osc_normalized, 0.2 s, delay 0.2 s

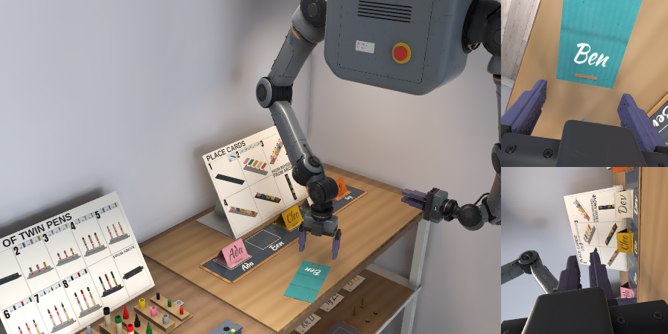R 254 22 183, 0 100 0, 0 0 -100, 16. L -38 158 60, 0 0 -100, -30 95 0, 94. Base. Camera -1274 -601 1004, 70 58 -42, 65 -76 1

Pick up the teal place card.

[0.000, 0.000, 0.000, 0.000, 0.000, 0.000, 0.66, -0.004, 0.004, -0.089, 0.000, 0.000, 0.000, -1.00, 0.000, 0.000, 0.000]
